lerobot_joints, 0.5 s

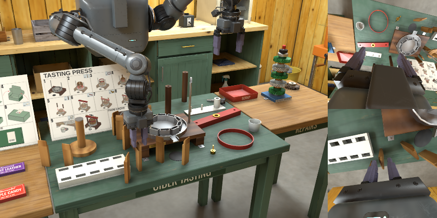R joints 100 6 -123 61 -66 23 146, 608 -97 899, 1 0 -100, -2 100 0, 30. L joints 145 32 -140 89 -78 44 131, 517 315 1175, 0 0 -100, 0 -100 0, 94. Torso joints 549. Base. Camera 1594 -433 1518, -83 36 -42, 40 92 1
{"right_j1.pos": 99.6, "right_j2.pos": 6.3, "right_j3.pos": -122.5, "right_j4.pos": 61.1, "right_j5.pos": -66.1, "right_j6.pos": 22.8, "right_j7.pos": 146.2, "right_grip.pos": 31, "left_j1.pos": 144.7, "left_j2.pos": 32.1, "left_j3.pos": -139.9, "left_j4.pos": 89.0, "left_j5.pos": -77.9, "left_j6.pos": 44.0, "left_j7.pos": 131.3, "left_grip.pos": 100, "t1.pos": 549.0, "forward.pos": 0.0, "left.pos": 0.0, "turn_left.pos": 0.0}

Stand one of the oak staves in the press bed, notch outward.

{"right_j1.pos": 98.9, "right_j2.pos": 6.2, "right_j3.pos": -122.6, "right_j4.pos": 60.8, "right_j5.pos": -65.6, "right_j6.pos": 22.3, "right_j7.pos": 146.1, "right_grip.pos": 0, "left_j1.pos": 144.7, "left_j2.pos": 32.1, "left_j3.pos": -139.9, "left_j4.pos": 89.0, "left_j5.pos": -77.9, "left_j6.pos": 44.0, "left_j7.pos": 131.3, "left_grip.pos": 100, "t1.pos": 549.0, "forward.pos": 0.0, "left.pos": 0.0, "turn_left.pos": 0.0}
